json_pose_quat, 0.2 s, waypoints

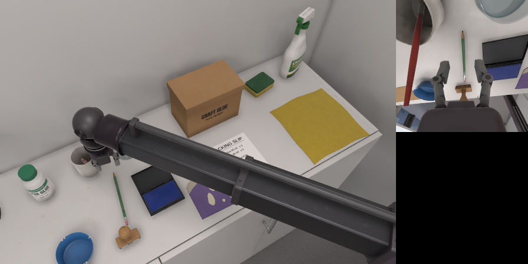R 833 587 98, 1 1 -100, -15 -99 -1, 40. Camera 327 592 883, 50 -29 -82, -50 -87 0
{"arm": {"position": [0.833, 0.587, 0.098], "rotation": [0.004, -0.997, 0.076, -0.004], "gripper": 0.040}}

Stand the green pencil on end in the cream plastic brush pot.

{"arm": {"position": [0.833, 0.587, 0.050]}}
